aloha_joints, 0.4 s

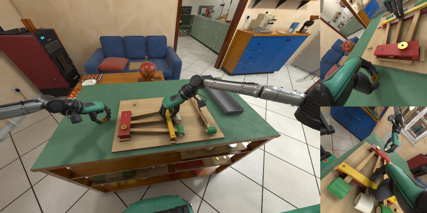R joints 92 51 -99 94 121 -53 -63, 491 -114 55, 0 6 -100, -1 100 6, 18, tips 15 30 124, 24 63 125, 7 63 125, -10 43 56, -22 42 51. L joints 109 64 -123 104 97 -27 -12, 524 217 41, 3 -3 -100, -71 70 -5, 19, tips 15 -29 124, 24 -63 125, 6 -64 125, -10 -43 56, -22 -42 51. Torso joints 231. Base. Head -8 37. Camera 146 -12 485, 70 -11 -71, -14 -99 2
[1.906, 1.115, -2.147, 1.813, 1.702, -0.478, -0.204, 0.20, 0.015, -0.029, 0.124, 0.024, -0.063, 0.125, 0.006, -0.064, 0.125, -0.010, -0.043, 0.056, -0.022, -0.042, 0.051, 1.601, 0.883, -1.721, 1.633, 2.114, -0.919, -1.094, 0.19, 0.015, 0.030, 0.124, 0.024, 0.063, 0.125, 0.007, 0.063, 0.125, -0.010, 0.043, 0.056, -0.022, 0.042, 0.051, 0.231, 0.000, 0.000, 0.000, -0.142, 0.645]

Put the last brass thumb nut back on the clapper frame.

[1.926, 1.142, -2.069, 1.947, 1.259, -0.609, 0.444, 0.05, 0.015, -0.039, 0.121, 0.023, -0.058, 0.124, 0.006, -0.058, 0.123, -0.010, -0.043, 0.056, -0.021, -0.041, 0.051, 1.600, 0.883, -1.721, 1.632, 2.116, -0.919, -1.099, 0.03, 0.015, 0.039, 0.122, 0.023, 0.058, 0.124, 0.007, 0.061, 0.124, -0.010, 0.044, 0.056, -0.021, 0.041, 0.051, 0.231, 0.000, 0.000, 0.000, -0.143, 0.646]
